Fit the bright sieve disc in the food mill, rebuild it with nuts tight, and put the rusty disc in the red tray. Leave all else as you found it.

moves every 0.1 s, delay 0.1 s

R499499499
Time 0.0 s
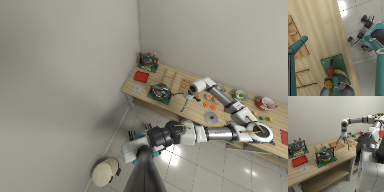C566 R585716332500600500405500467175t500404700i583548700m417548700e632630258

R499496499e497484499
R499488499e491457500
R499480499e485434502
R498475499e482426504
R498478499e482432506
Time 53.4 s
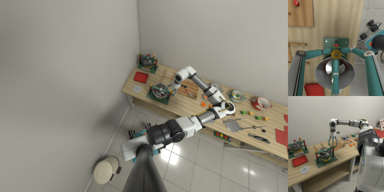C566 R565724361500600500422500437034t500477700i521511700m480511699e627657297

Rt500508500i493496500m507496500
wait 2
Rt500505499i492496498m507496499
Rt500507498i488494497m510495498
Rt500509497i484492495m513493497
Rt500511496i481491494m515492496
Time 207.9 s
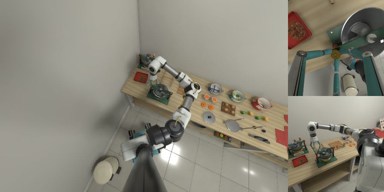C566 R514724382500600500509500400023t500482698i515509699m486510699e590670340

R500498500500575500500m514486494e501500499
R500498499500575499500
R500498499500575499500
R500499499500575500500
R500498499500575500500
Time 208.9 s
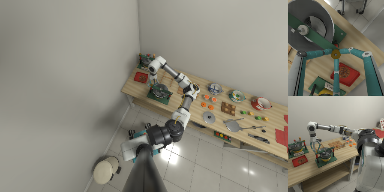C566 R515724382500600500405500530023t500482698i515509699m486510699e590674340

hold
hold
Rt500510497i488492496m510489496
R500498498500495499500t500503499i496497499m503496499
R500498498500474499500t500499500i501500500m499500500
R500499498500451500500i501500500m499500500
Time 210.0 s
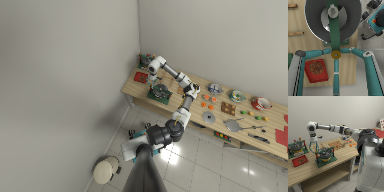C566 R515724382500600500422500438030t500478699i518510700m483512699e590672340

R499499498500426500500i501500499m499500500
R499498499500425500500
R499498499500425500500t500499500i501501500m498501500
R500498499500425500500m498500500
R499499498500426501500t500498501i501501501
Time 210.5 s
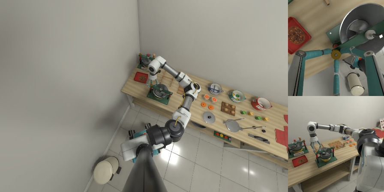C566 R514724382500600500521500402031t500479699i519511699m482512699e590670340

R499499498500426501500
R499499498500425501500
R499498499501425500500
R499498499501425500500
R499499499500425500500m499500501
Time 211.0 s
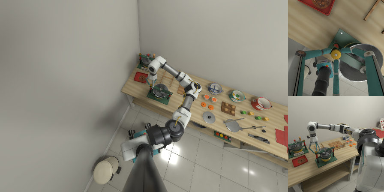C566 R514724382500600500597500474033t500477700i520512700m481512699e591669340

R500499498500425500500
R500499499500425500500
R499498499500425500500
R499498499500425500500
R499499499500425500500e503494499
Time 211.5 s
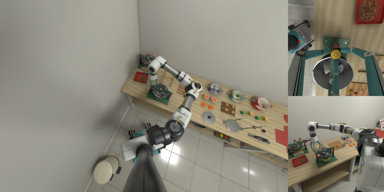C566 R514724382500600500566500575034t500477700i520512700m480512700e591667340

R499499498500426500500
R500499498500426500500
R500498498500425500500
R499499499500429500500
R499498499500450500500
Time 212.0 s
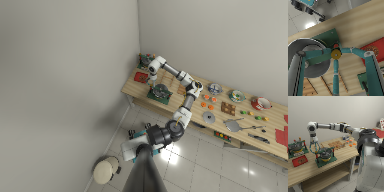C566 R515724382500600500463500593034t500477700i520512700m480512700e591665340

R499499499500474500500
hold
R499499498500498500500
hold
hold
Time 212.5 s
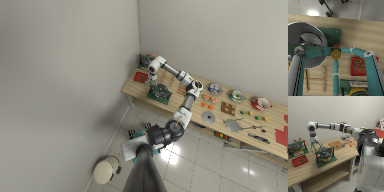C566 R514724382500600500434500576034t500477700i520512700m480512700e591665340

Rt500503500i497498500m503498500
R500499499t500505500i495497500m505497500
R500499499500501500500t500505500m505497500
R500499499500505500500t500505500i495497500m505497500
R499499499500526500500t500503499i496498498m504497498
R499499499500549500500t500508497i489494496m510494496
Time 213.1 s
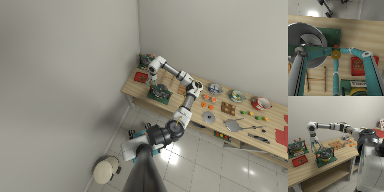C566 R514724382500600500437500578026t500481700i517509700m484510701e592665340

R499499499500566499500t500513495i482491493m516490493
R499498499500572499500t500512496i483493494m515490494
R499498499500574500500t500509497i486495495m512491495
R500498499501575500500
R500498499501575500500
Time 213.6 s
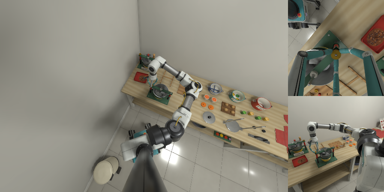C566 R514725382500600499528501596024t500482699i516508699m484510699e591666340

R500498498500575500500i486496496e501501499
R500498498500575500500
R500498498500575500500
R500498498500575500500
R499498498500574500500
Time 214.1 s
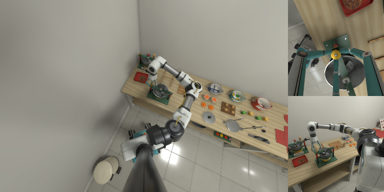C566 R515725382500600500598500518024t500482699i516508699m484509699e591667340

R499498498500574500500t500512497i483494495m514490495
R499498498500575500500t500510497i485496495m513491495
R499498498500575500500i486496496m512492496
R499498498500575499500
R499498498500575499500
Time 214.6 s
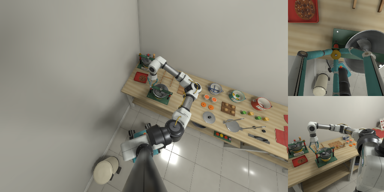C566 R514725382499600500561500420024t500482699i516509699m484509700e591669340

R499498498500575500500e499502500
R499498498500575500500
R499498498500574500500
R499498498500574500500
R499498499500575500500
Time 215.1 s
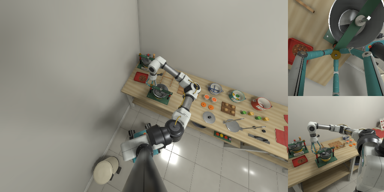C566 R514725382500600500457500410024t500482699i516509699m484509700e590671340

R499498499500575500500t500510497i484495495m514490494
R499498499500575500500t500509498i486496496m513491495
R499498499500575499500
R499498499500571499500
R499498499500550500500t500509497i485495495
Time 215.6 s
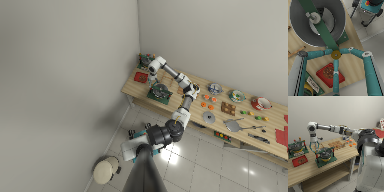C566 R514725382500600500400500498024t500482699i516509700m484509700e589673340

R499498499500527500500
hold
Rt500510497i484495495m514490495
Rt500508497i486496495m513491495
Rt500506498i489497496m509493496
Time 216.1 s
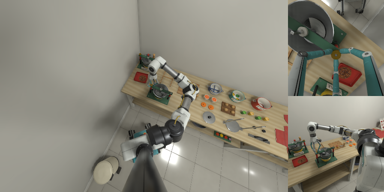C566 R514725382500600499405500532024t500482699i516509699m484509700e589674340

Rt500502499i496499499m503498499
R499498499501495500500t500499500i501500500m500501500
R499498499501475500500t500499500i501501500m499501500
R500498499500451500500t500499500i501501500m498501500
R500499499500434500500t500498500i502501500m498501500
R499499499500427500500t500497500i503501500m497502500
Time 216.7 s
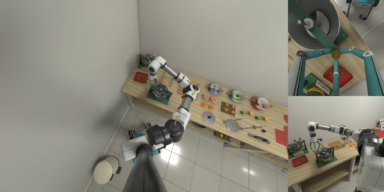C566 R514724382500600500401500487029t500480699i518510700m482511700e589673340

R499499498500426500500t500498500i502501500m498501500
R499499498500425500500
R500499498500425500500
R500499499500425500500e505492499
R500499498500426500500t500499500
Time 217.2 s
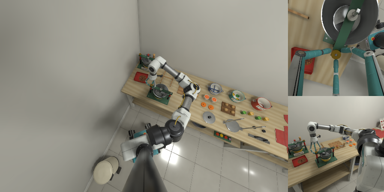C566 R514725382500600500456500410033t500477699i520511700m480512700e590672340

R499498499501426500500
R499498498500425500500
R499498499500425500500
R500498499500425500500
R499499499500426500500
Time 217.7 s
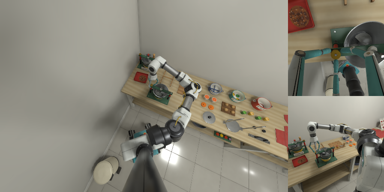C566 R515724382500600500561500420034t500476699i520511700m480512700e591669340

R500499498500425500500
R499499498500425500500
R499499498500425501500
R499498499500426501500
R499498499500426500500
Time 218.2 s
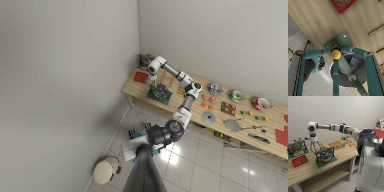C566 R515724382500600500596500529034t500476699i520511700m480512700e591667340

R499498499500425500500
R499499499500425500500
R499499498500425500500
R500499499500426500500
R500499498500425500500
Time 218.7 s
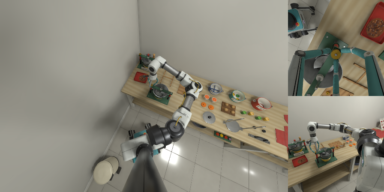C566 R514724382500600500517500598034t500476699i520511700m480512700e591666340

R500499499500425500500e502495499
R499499499500429500500
R499498499500450500500
R499499498500474500500
hold
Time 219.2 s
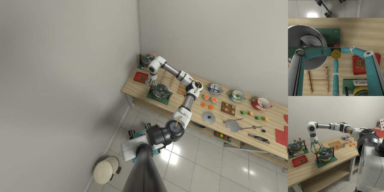C566 R515725382500600500437500578034t500476699i520511700m480512700e591665340

hold
hold
Rt500502500i497499500m503498500
Rt500504500i495498500m505497500
Rt500504500m505497500
R499498499500505500500t500504500i495497500m505497500
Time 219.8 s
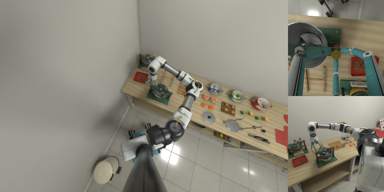C566 R515725382500600500435500576028t500479699i517510700m483510700e591665340

R499498499500525500500t500504500i500500499m501500499
R499499499500548500500t500504499i494496498m507496498
R499499499500566500500t500511496i483491493m516490493
R499499499500573500500t500517494i474488490m523485490
R500498499500575500500t500513495i479492492m518487492
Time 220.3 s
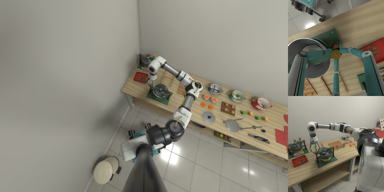C566 R514725382500600499484500599024t500482699i517507699m485510699e591666340

R500498498500575500500i480494493
R500498498500575499500
R500498498500574499500i479494493e502500499
R500498498500574499500t500514496i478494493m519486492
R500498498501575500500t500516495i475492491m522485491
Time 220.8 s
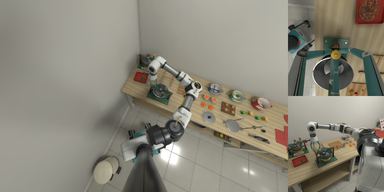C566 R515725382500600499581500559023t500482698i516507699m485509699e591667340

R500498498501575500500t500518494i473491490m524484489
R500498498500575500500t500519493i472490489m526483488
R500498498500575500500i472491489
R499498498500575500500
R499498498500575500500
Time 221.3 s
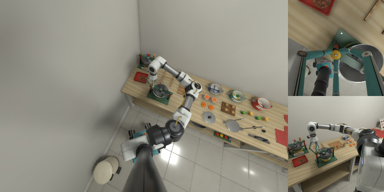C566 R515725382500600500589500454022t500482698i515508699m484509699e591668340

R499498498500574500500
R499498498500574500500
R499498498500575500500
R499498498500575500500
R499498498500575500500
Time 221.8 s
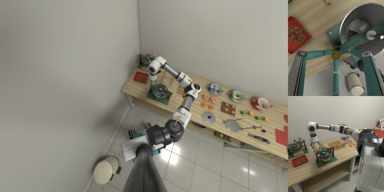C566 R515725382500600500499500400022t500483698i515508699m484509699e591670340

R499498499500575499500t500518494i472492489m526483488
R499498499500575499500
R499498499500575499500e501502499
R499498499500575500500
R499498499500575500500
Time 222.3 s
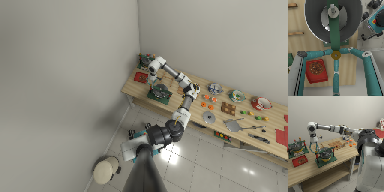C566 R515725382500600500406500466022t500483698i516507699m486511699e590672340

R499498499500571500500i469494489m524479488
R499498499500550500500i467498489m522476488
R499498499500527500500i467499489m521474488
R499499499500498500500i466502488m520473488
Rt500517495m518471488
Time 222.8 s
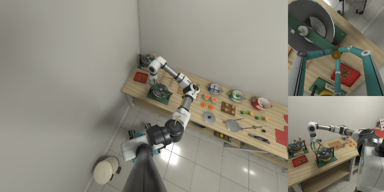C566 R514725382500600500405500530023t500483698i518504699m488514699e589674340

hold
Rt500518494i476487490m518472488
hold
Rt500516495i481488492m518478490
Rt500507498i492496497m507490497
Rt500501500i500501500m500501500
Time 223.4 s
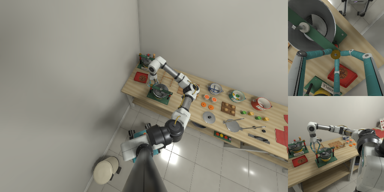C566 R514725382500600500402500521022t500481699i511513698m487511699e590674340

Rt500499500i500502500m499501500
R500498498501500500500t500498500i500502500m498500500
R500490498t500497500i500501500m497499500
R500480498t500496500i503502500m495501500e501488502
R504468498500490500500t500496500i508500500m492501499e505476502
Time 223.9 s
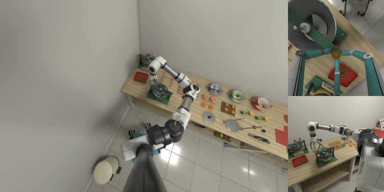C566 R515724382500600500402500521030t500478699i513516699m484514700e590673340

R509461498500478499500t500497501i509498501m494501500e510467500
R526465498500466500500t500498501m496499500e522469490
R544474496500459500500i503498500
R563485495500455500500t500499500
R574492495500454500500
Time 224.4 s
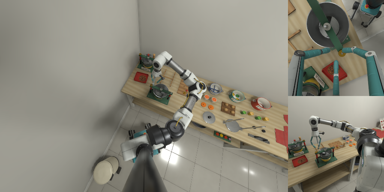C566 R528711382500600500403500475040t500474700i522514699m477513699e600661335

R579502495500454500500
R579511495500454499500
R576525495500454499500
R571535495500454499500
R568544495500454500500
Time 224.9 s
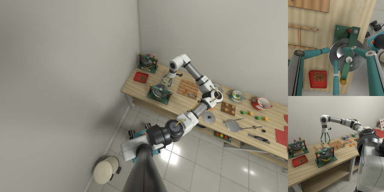C566 R560717381500600500440500420040t500474699i523514699m477513699e618657314

R567546495500454500500
R567547495501453500500
R567547495501453500500
R566547495501454500500
R566547496501454500500
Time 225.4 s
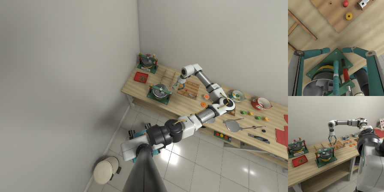C566 R586736379499600500498500400040t500474699i523514699m477513699e625654301

R566547496501454500500
R565546496501453499500
R556539496501454499500
R544530496501455499500
R527518497501466500500
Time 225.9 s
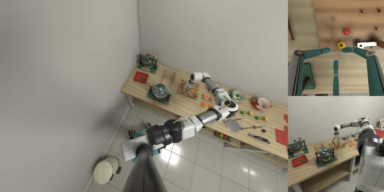C566 R613756378499600499561500420040t500474699i523514699m477513699e627652295

hold
hold
hold
hold
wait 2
R498498499500499500500
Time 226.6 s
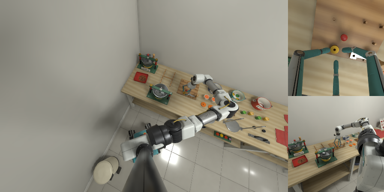C566 R618759378500600500577500437040t500474699i523514699m477513699e627652295

hold
hold
hold
R497508502
R496516504501500499500
R496521504
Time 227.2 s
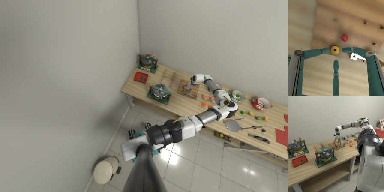C566 R618761379499600500578500437040t500474699i523514699m477513699e627652296

R498517501
R498510499
hold
hold
hold
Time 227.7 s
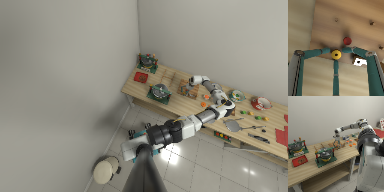C566 R617767380500600500578500437040t500474699i523514699m477513699e626655298

Rt500511500i491494500m510494500
hold
hold
Rt500505500i494496500m506497500
Rt500507499i491494499m509495498
Rt500509498i488493498m512493497
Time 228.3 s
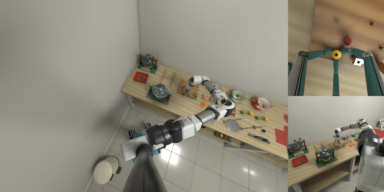C566 R617767380500600501578500437025t500482700i517510700m483510701e626655298

Rt500511497i485491496m515492495
Rt500512496i482489494m517490494
Rt500514494i480488491m519490492
hold
hold
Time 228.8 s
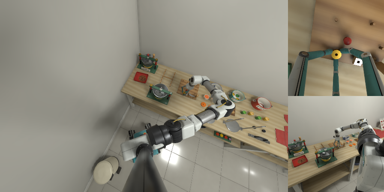C566 R617766380500600501578500437023t500483700i516509701m484509701e626655298

hold
hold
R499488499
R499477499500498500500
R494462497500485500500
R487453494500469500500
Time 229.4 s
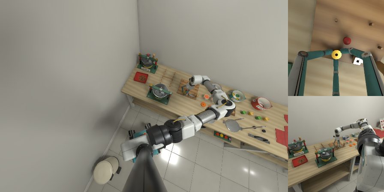C566 R617764379500600501578500438023t500483699i516509701m485509700e627654297

R474449490500455500500
R464450486500448500500
R456452483499445500500e504493489
R453453482499444500500
R452454482499444500500
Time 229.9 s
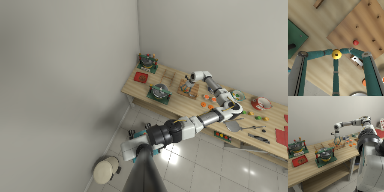C566 R606744376500600501600500493023t500483699i516509701m485509700e629648291

R452455482499444500500
R452455482500444500500
R452455482500443501500
R450458481499443501500
R448463481499443500500
